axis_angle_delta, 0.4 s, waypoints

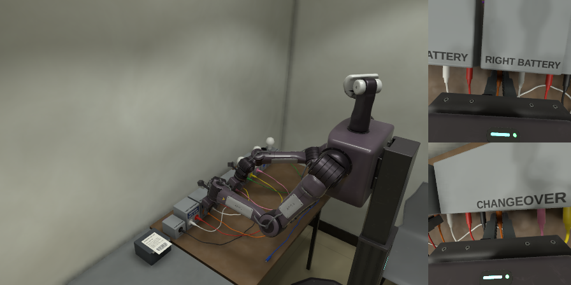R 615 72 48, 34 28 -90, 1 -96 -29, 10. L 616 250 49, 34 0 -94, 0 -100 0, 10. Base. Camera -246 1228 1132, 56 -68 -47, -77 -64 -1

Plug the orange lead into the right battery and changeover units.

right position: 0.1 -0.1 0.0; rotation: -0.12 0.14 -0.98 0.5; gripper: 2.2
left position: 0.1 0.0 0.0; rotation: 0.99 0.14 -0.10 0.3; gripper: 2.2
base: -0.1 0.0 0.0
